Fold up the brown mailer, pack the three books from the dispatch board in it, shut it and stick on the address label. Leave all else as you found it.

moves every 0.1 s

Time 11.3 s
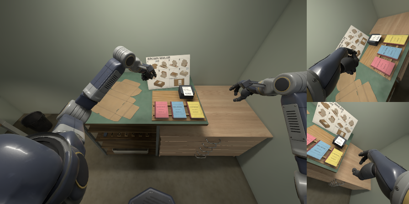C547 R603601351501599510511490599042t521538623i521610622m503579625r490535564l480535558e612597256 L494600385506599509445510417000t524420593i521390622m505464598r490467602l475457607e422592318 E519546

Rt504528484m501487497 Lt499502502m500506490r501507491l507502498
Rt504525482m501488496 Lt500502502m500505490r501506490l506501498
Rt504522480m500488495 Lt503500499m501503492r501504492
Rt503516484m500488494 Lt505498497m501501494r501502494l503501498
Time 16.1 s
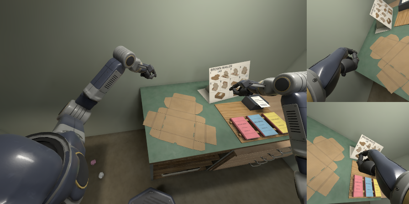C547 R603601351501599510511490599000t528580592i521610622m505537568r490534564l480535558e612597256 L494600385506599509445510417000t528419592i521390622m506463569r491465563l483471573e422592318 E519546

Ll501499497
Ll500499497
Ll500499497
Ll501499497
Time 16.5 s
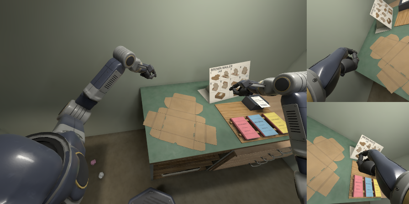C547 R603601351501599510511490599000t528580592i521610622m505537568r490534564l480535558e612597256 L494600385506599509445510417000t528419592i521390622m506463569r491465563l482470570e422592318 E519546

Ll501499497
R499501499 L499501499l501499497
R499504499e500505501 L499505499l501499497e501505501
R499509499e500510501 L500509499l501499497e501510501
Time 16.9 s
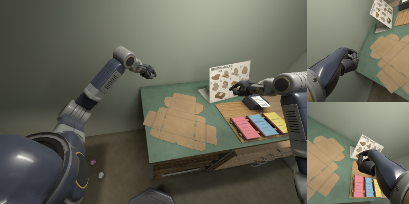C547 R603601351501599510511490599000t528580592i521610622m505537568r490534564l480535558e612597256 L494601385506599509445511417000t528419592i521390622m506463569r491465563l482469567e422592318 E519546

R500514499e500514501 L500513499l501499497e501514501
R500518499e499518501 L500517499l500499497e501518501
R500522498e499522501 L500522499l500499497e501522500
R500525499e499524500 L500525499l500498497e501524499
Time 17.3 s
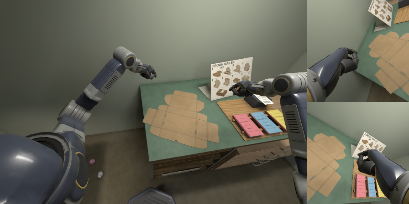C547 R603601351501599510511490599000t528580592i521610622m505537568r490534564l480535558e612597256 L494601385506599509445510417000t528419592i521390622m506463569r491466563l481468564e422592318 E519546

R500524499e499522500 L499524498e501523499
R500520499e499520501 L499521498l500498498e501521500
R499518499e500519501 L500519499l500498497e501519501
R499520499e500520501 L500519499e501520501
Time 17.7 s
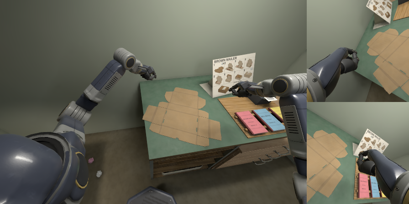C547 R603602351501599510511490599000t528580592i521610622m505537568r490534564l480535558e612596256 L494602385506599509445510417000t528419592i521390622m506463569r491466563l480466560e422592317 E519546

R500520499e500521501 L500520499e501520501
R500521499e499521501 L500521499e501521501
R499519499e500520501 L499519499e501520501
R499520498e500520501 L499519499e501521501
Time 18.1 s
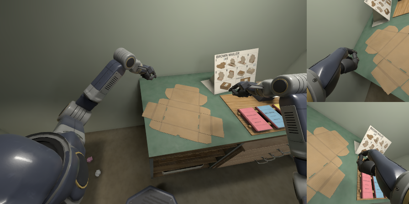C547 R603602351501599510511490599000t528580592i521610622m505537568r490534564l480535558e612596256 L494602385506599509445510417000t528419592i521390622m506463569r491466563l480465559e422591317 E519546

R500521498e500521501 L500521499e501521501
R500521499e499522501 L500522499e501522501
R500521499e499521501 L500521499e501522500
R499519499e500520501 L500519499e501520501
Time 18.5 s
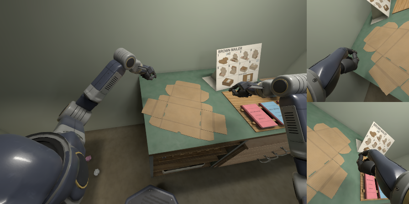C547 R603602351501599510511490599000t528580592i521610622m505537568r490534564l480535558e612598256 L494602385506599509445510417000t528419592i521390622m506463569r491466563l480465559e423593317 E519546

R499519499e500520501 L500519499e501520501
R499519499e500520501 L499519498e501520501
R500521499e499521501 L499521499e501521500
R500520499e499520501 L500520499e501520500
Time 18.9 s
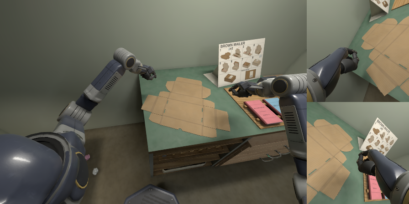C547 R603603351501599510511490599000t528580592i521610622m505537568r490534564l480535558e612597256 L494602385506599509445510417000t528419592i521390622m506463569r491466563l480465559e423592317 E519546

R500518499e500518501 L500518499e501519501
R500517499e500518501 L500517499e501519501
R500518499e500519501 L500518499e501519501
R500520499e500520501 L500519499e501520501
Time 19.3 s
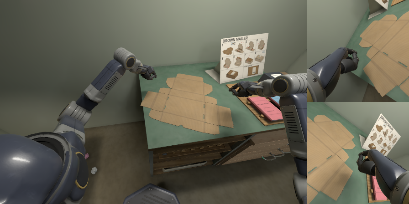C547 R603602351501599510511490599000t528580592i521610622m505537568r490534564l480535558e612598256 L494602385506599509445511417000t528419592i521390622m506463569r491466563l480465559e423593317 E519546

R499519499e500520502 L499518499e501519501
R500514499e501517503 L499515499e501517502
R500509499e501512503 L499510499e501512502
R500505499 L500505499
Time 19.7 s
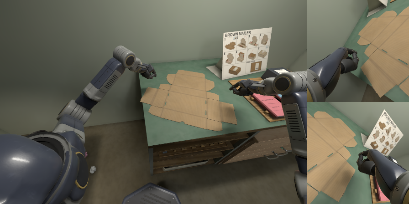C547 R603600351501599510511490599000t528580592i521610622m505537568r490534564l480535558e612596256 L494600385506599509445511417000t528419592i521390622m506463569r491466563l480465559e423591318 E519546

hold
hold
hold
hold
E499500
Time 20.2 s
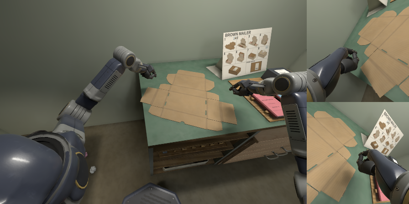C547 R603601351501599510511490599000t528580592i521610622m505537568r490534564l480535558e612597257 L494601385506599509445510417000t528419592i521390622m506463569r491466563l480465559e423592318 E519546

E483504
E455511
E422519
E400524
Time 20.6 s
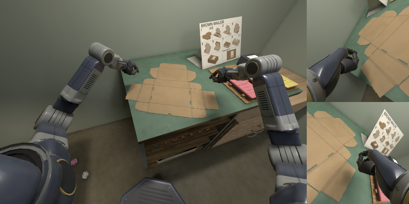C550 R576600370499599510490490599000t528580592i521610622m505537568r490534564l480535558e604596280 L461600381504599510464510407000t528419592i521390622m506463569r491466563l480465559e406591300 E506549

E397525
E415521
E447513
hold
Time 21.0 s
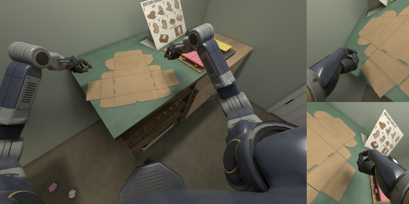C555 R524598388496599509457490590000t528580592i521610622m505537568r490534564l480535558e581594313 L413598360500599510498510401000t528419592i521390622m506463569r491466563l480465559e388589265 E487554

hold
hold
hold
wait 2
R500519499 L500519500
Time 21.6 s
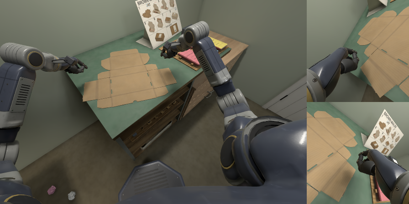C555 R521598389495599509455490589000t528580592i521610622m505537568r490534564l480535558e579594314 L410598358500599510499510401000t528419592i521390622m506463569r491466563l480465559e387589263 E486554

R500537500 L500537502
R500541500 L500541503
R501533500 L500534502
R501523499 L501524500e503510495
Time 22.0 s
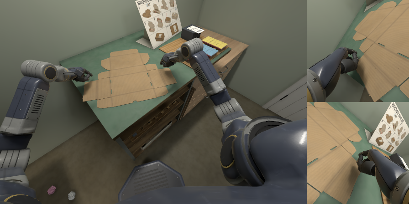C555 R521614389495600509455490589000t528580592i521610622m505537568r490534564l480535558e578603308 L410614359500599510499510401000t528419592i521390622m506463569r491466563l480465559e391598259 E486554

R500514499 L501514499
R500511499e501504496 L500510499
R500510499e501503496 L500511499
R500510499e500504496 L500511499
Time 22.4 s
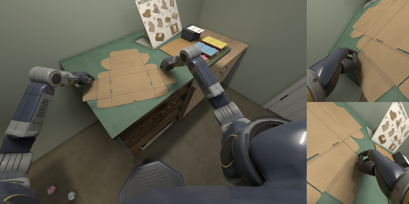C555 R521620389495599509455490589000t528580592i521611622m505537568r490534564l480535558e579605306 L410620360500599510499510401000t528419592i521389622m506463569r491466563l480465559e391600258 E486554

R500510499 L500510499
Ri501498501 L500509499i501502501
R500507500i501495502 Li501505502
Ri501492503 Li502507503
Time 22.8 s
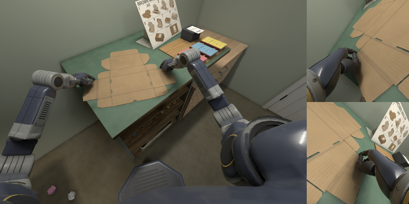C555 R521621390494599511455487589000t528580592i521613621m505537568r490534564l480535558e578607306 L410621360500599513499513401000t528419592i521387621m506463569r491466563l480465559e392602258 E486554

Ri501490504 Li502510504
R499506499i501493503 L501506500i501511504
R498505496i501494503 L504505498i500511504
R496504492i501493503 L507504496i499511504
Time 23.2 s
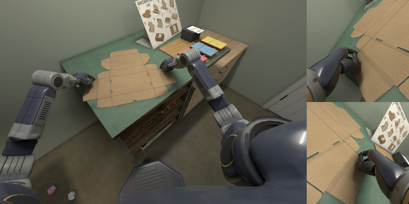C555 R521621390494599512456487589000t528580592i521612622m505537568r490534564l480535558e578607305 L410620360500599514500514401000t528419592i522389622m506463569r491466563l480465559e392602257 E486554

R495502490i501492503 L510502494i500509503
R495501488i501491504 L511501491i501510504
R499501483498497499500i502490504 L509502485497502500500i502509503
R503502476498495499500 L507502478497504500500i503507503
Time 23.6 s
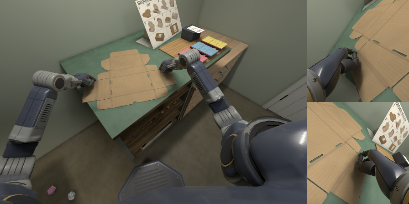C555 R520620385494599511455487588000t528580592i522609623m505537568r490534564l480535558e579609303 L414620356500599513499513401000t528419592i521391623m506463569r491466563l480465559e392603255 E486554

R506502470498494499500i502493503 L505502471498505500500i504506502
R508503467498493499500i501496501 L504503467498506500500i503505502
R510503466498492499500i500499500e510509480 L504503465498507500500i501504501e499508475
R510503465498492499500i499505498 L504503464497507500500i498505502
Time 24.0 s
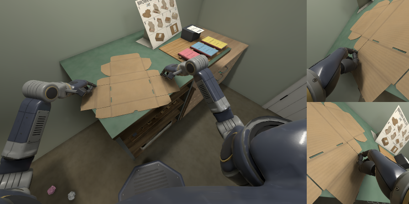C555 R523620372493599511446487583000t528580593i522608623m505537568r490534564l480535558e582614294 L415620344501599513491513401000t528419592i524390623m506463569r491466563l480465559e392608245 E486554

R510503465498492499500i498506497 L503502465497507500500i496506502
R509502467498492499500i498506497 L503502467498507500500i495506502
R507501472498493499500i499504498 L503502471498506500500i496506502
R506501478498495499500i501504498 L502502476498504500500i498506502
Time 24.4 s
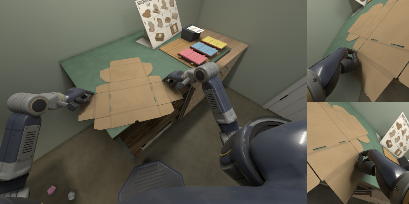C555 R527620359493599509438488577000t528580592i520615620m505537568r490534564l480535558e584619284 L416620331502599512482512402000t528419592i518390622m506463569r491466563l480465559e394612234 E486554

R504501487499497499500i504500500 L502502486i502506502
R502499496i505494503 L500501495i505506503
R503496503 L496498500498501500500i507506503
R505491507 L493493503i507506503
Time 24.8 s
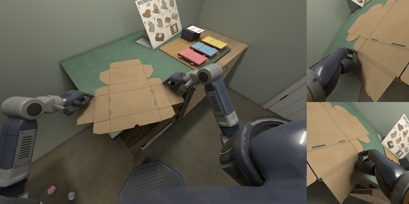C555 R528620356493599509436489576000t528580592i524612622m505537568r490534564l480535558e584619283 L416619328502599512481512403000t528419592i522391623m506463569r491466563l480465559e395612232 E486554

R505482507 L493483503i506504502e485484510
R503474505i501500500 L495473502i501499500e482479512
R502467503 L497466501i497496499
R501465501e510476523 L498465500i495496498
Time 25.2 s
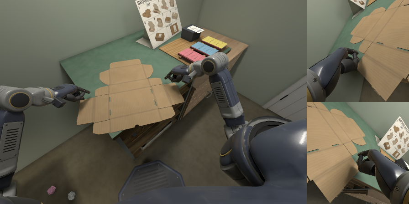C555 R530609359493599508436489576000t528580592i525609623m505537568r490534564l480535558e588612291 L413609329502599510480511403000t528420592i525392624m506463569r491466563l480465559e388604237 E486554

R501477500 L500478500
hold
L500499499
hold
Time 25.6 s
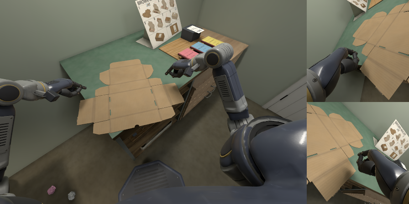C555 R530604359493599508436490576000t528580592i525609623m505537568r490534564l480535558e590608295 L413604329502599510480511403000t528420592i522393624m506463569r491466563l480465559e386601239 E486554

hold
hold
hold
R501500500
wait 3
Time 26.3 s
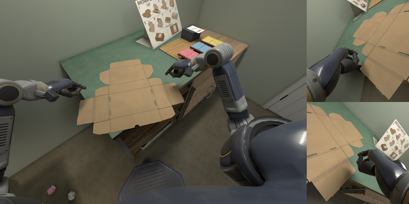C555 R530604359493599508436489576000t528580592i525609623m505537568r490534564l480535558e590608295 L413604329502599510480511403000t528420592i522393624m506463569r491466563l480465559e386601239 E486554

R490498482502493503500t492463527i498489502m500509537r500506502l499504501 L515498501499507501500t494536527i500520502m499487539r498489538l500497528
R480496466505486506500t487441532i498486502m501535557 L530497502498514502500t492575532i500514502m498450556r496450559l496476548
R477496460506484507500i499487501 L536497502498517502500t490562526r495445549l490445544
R477496460505484507500i500488500 L535497502498517501500t492540508i500501499m499467516r498456518l494448521
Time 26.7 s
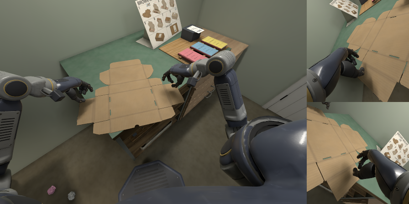C555 R524603350486598512427482566021t519539621i524597625m507555616r490540566l479539559e588614289 L421603330502600508467508406031t522468623i521408626m504436619r489440616l475455600e385599245 E486554

R476497459505484507500t498488501i500487500 L535496503498516501500t495519499m500485502r500482501e500490522
R477500459505484508500t499494500i500487500 L535496503499516501500t497511499l501489497e501489523
R479505457504484509500t500495500i500488500m500501500 L535497502499516501500e503491523
R482509456504486509500t500499500i500499500 L534497502498516501500
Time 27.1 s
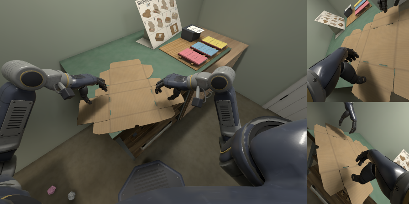C555 R512603330470594514416467542042t515518624i524579625m506572625r490540566l479539559e581623277 L439602331501600505442505419072t515497624i521409625m504410625r488409621l473409608e386594255 E486554

R484510458503488508500t501509499i500498500m500496499r500500499l500500499 L531497502498515501500
R486511461502490508500t500503500i500496500m499500500r499500500l500500501e456520452 L528497502499513500500
R488511465502491507500i500495500m500501500l500500501 L525498501499511500500
R489508469502492507500i500495500r500500501 L522499501499510501500
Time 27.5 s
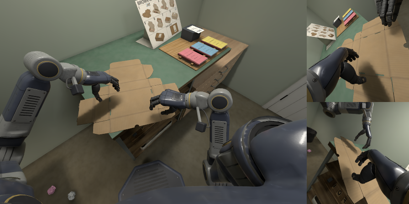C555 R505607313457589513415455527036t515522624i524575625m506572625r490540566l478539560e559633255 L451601332501600502426502432073t515497624i521409625m504409625r488409621l473408608e389591265 E486554

R489508472502492506500e416497467 L519500501499509501500
R489508473502492505500e430488470 L517502501499508500500
R493507480501494503500e462490480 L514514500500506500500
Re490497493 L509529500500504500500
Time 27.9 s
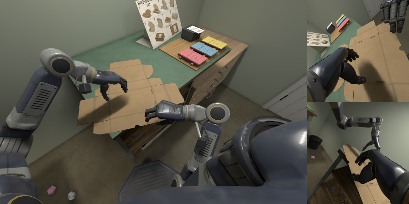C555 R501610303448585512417447516037t515521624i524572625m506573625r490540566l478539560e529630243 L459603333500600500419500442073t515497624i521409625m504409625r488409621l473408608e393591270 E486554

R501501498 L505525500500502500500
R501501499499500500500
hold
hold
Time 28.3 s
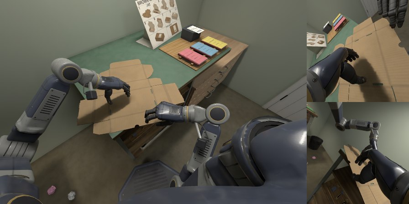C555 R501611302448585511417447517036t515521624i524572625m506573625r490540566l478539560e528629242 L460610333500600500418500443073t515497624i521409625m504409625r488409621l473408608e394595268 E486554

R501515501500503500500e486492485 L500512499
R500530503500506500500e476485471 L501523499
R498523507500507500500e489490477 L500522499
R497508514500508499500 L500515499
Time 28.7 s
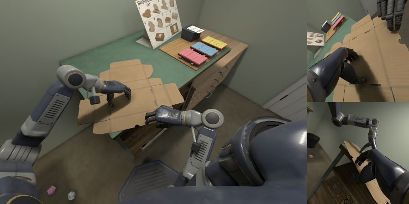C555 R500618303448585513418447522037t515521624i524572625m506573625r490540566l478539560e522625234 L460616333500600500418500443073t515497624i521409625m504409625r488409621l473408608e394598266 E486554

R498499515500507499500 L500512499
R498495513500505500500
R498489508500504500500 Lt501499500m501499501
R498482506500504500500
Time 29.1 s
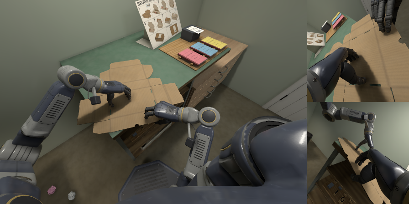C555 R499618310450585518420447529039t518519625i524572625m506573625r490540566l478539560e525627236 L460616334500600501418500443073t515498624i521410625m503410624r488409621l473408608e394598267 E486554

R498478508500502499500t496504499
R498477511500501498500 Li499500500
R496481512498502495500t495508499 Lm501499502
R495485511496504492500t495508499 Lt500499501
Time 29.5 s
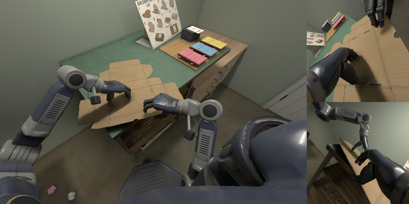C555 R498608314455587518419451533041t517517625i524572625m506573625r490540566l478539560e544633248 L460616334500600501418501443073t515498624i521409625m503409625r488409621l473408608e394598266 E486554

R494488512495505490500t495509499e578496564
R493491515495508490500t496509499e562484570
R490493519495511490500e541475572
R486496521494512489500t497508499e523468574 Lt500498500m502498501
